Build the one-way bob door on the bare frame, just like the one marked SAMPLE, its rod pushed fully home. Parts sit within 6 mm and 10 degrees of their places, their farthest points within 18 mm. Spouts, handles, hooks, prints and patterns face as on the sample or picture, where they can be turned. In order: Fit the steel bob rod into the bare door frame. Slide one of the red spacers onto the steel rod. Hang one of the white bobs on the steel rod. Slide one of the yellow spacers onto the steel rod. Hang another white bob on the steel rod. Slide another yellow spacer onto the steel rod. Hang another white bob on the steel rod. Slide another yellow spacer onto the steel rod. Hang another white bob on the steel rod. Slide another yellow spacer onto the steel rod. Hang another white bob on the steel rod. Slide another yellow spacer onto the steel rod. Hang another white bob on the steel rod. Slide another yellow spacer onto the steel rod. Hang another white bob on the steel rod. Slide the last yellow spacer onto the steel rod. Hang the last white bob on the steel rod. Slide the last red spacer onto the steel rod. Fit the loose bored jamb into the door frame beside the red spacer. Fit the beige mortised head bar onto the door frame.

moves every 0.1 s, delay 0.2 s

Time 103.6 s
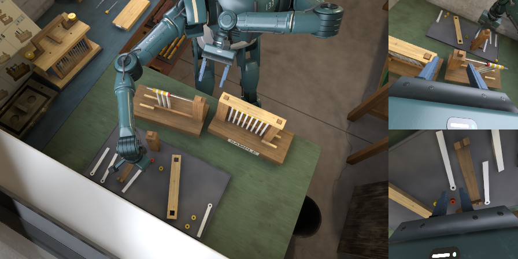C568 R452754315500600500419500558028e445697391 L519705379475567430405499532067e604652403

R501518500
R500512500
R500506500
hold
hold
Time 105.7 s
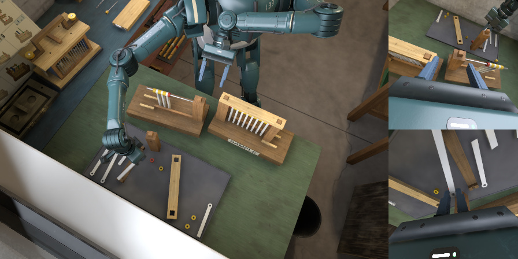C568 R453745323522597505433511573015e440695395 L519705379475567430405499532067e604652403

R497482523506512486500
R496484525505511486500
R494486527505511485500
R494487527505511485500
R494487527505511485500
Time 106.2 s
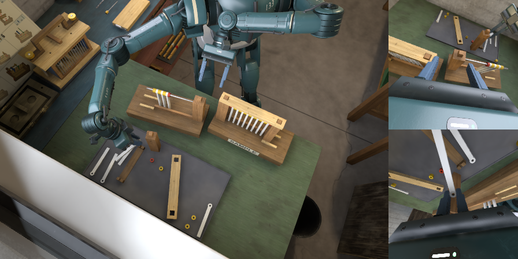C568 R452735335547588506456518588015e432693406 L519705379475567430405499532067e604652403

R494487527505510485500
R493486527504510484500
R493487526504510484500
R493487526504510484500
R493486526504510484500
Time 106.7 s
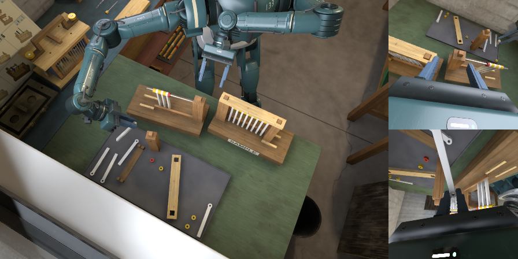C568 R448727350571570500480519596015e424689422 L519705379475567430405499532067e604652403

R493485526504510484500
R492486527504509484500
R493486526504508483500
R494487525503508482500e499493523
R499491524502508482500
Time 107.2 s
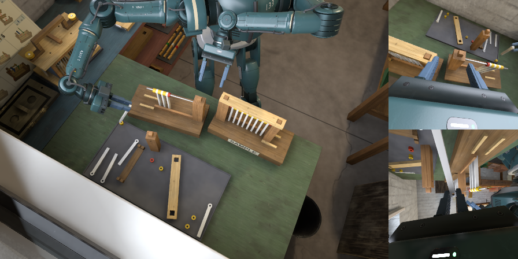C568 R444720364588547490504514599015e421680438 L519705379475567430405499532067e604652403

R505495523502508483500
R512500521503507483500
R516504518503507483500
R517506516502507485500
R515505514502506487500
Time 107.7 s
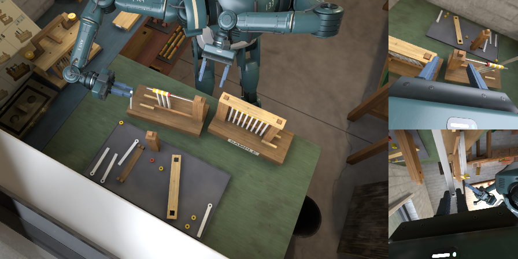C568 R446717377596517477522504597015e421675451 L519705379475567430405499532067e604652403

R511504510502504491500
R507503505501502495500
R503501502500501498500
R501500501500500499500
hold
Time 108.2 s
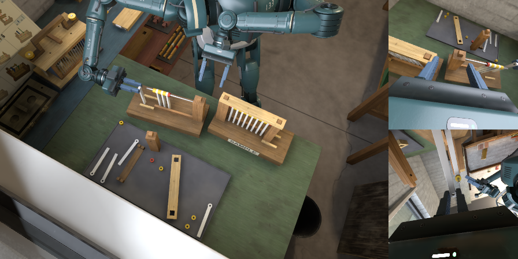C568 R453719382595501469531496595015e422674457 L519705379475567430405499532067e604652403

hold
hold
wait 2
R503502504
R505504508
R506507509
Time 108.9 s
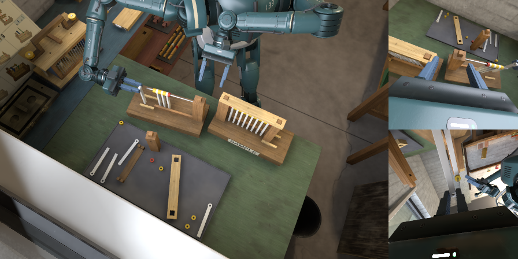C568 R453719382595500469531496595015e422674457 L519705379475567430405499532067e604652403

R506509507
R506508503
R507505499
R509502497
R512500496
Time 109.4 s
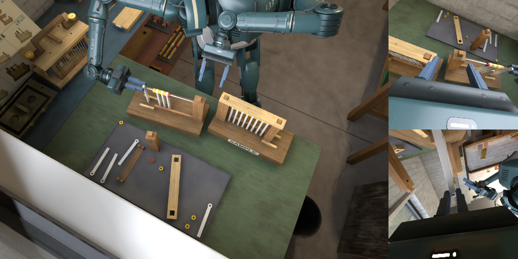C568 R456723386595500469531496595015e422674458 L519705379475567430405499532067e604652403

R517500495
R520500494
R518500494
R513499496
R506499498
